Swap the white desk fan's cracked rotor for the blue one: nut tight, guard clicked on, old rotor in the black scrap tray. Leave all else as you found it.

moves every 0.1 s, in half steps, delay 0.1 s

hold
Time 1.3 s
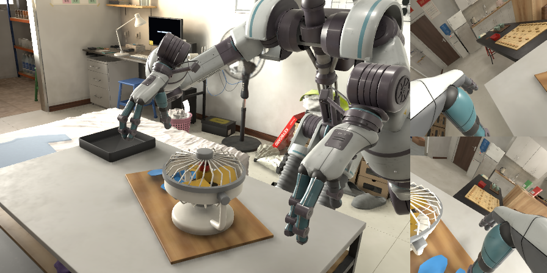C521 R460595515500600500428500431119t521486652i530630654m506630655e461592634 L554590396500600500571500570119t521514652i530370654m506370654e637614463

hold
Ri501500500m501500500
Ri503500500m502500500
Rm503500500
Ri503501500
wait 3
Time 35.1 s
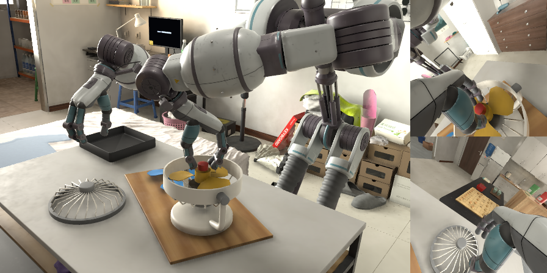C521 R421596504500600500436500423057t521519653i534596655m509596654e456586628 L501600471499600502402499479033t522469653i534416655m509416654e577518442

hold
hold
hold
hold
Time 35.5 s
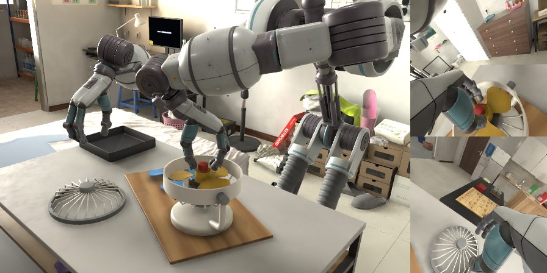C521 R421596504500600500436500423057t521519653i534596655m509596654e456586628 L502601471500600501401500486033t522469653i534416655m509416654e575516444

L497498501
hold
hold
hold
Lt500498500i500503500m501503500
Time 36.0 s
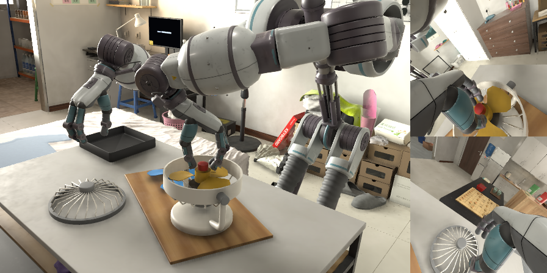C521 R421596504500600500436500423057t521519653i534596655m509596654e456586628 L501601471500600500401500485033t522469653i534416655m509416654e574516444

Lt500496500i500505500m501505500
Li500505500
Lt500496500i500505500m500505500
Lt500496500i500505500m500505500
Lt500501500i500505500m500505500
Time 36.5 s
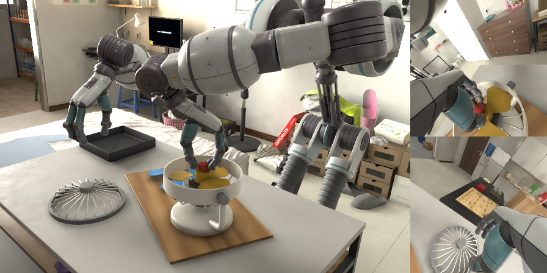C521 R421596504500600500436500423057t521519653i534596655m509596654e456586628 L501601471500600500401500485024t522465653i534422655m509421654e574516444

Li500505500m500502500
Lt500492498i499503499m499503498
Lt501481495i498507497m499507496
Lt502476493i498508496m499509496
L500500500500478500500i499509497
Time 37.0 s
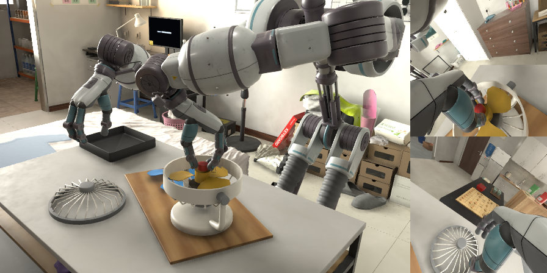C521 R421596504500600500436500423057t521519653i534596655m509596654e456586628 L501601471500600500401500485019t521464653i533424654m509424654e574516444

L502500501500432500500i499510497m499509497e527508485
L502502501500392500500t502478494i498511497m499510496
L502500501502376501500t502476492i498512496m500511495e569518462
L502502501502374501500e589510458
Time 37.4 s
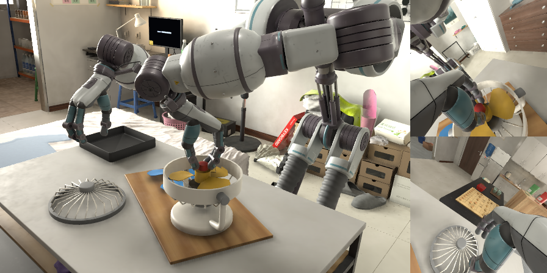C521 R421596504500600500436500423057t521519653i534596655m509596654e456586628 L501601471500600499421500438018t522463653i534425654m508425654e583519439

L500500500501374503500t502476492i498511496m500510496e604502457
L500500500501372503500e619494458
L503502499503372504500e626488462
L501500498503378504500
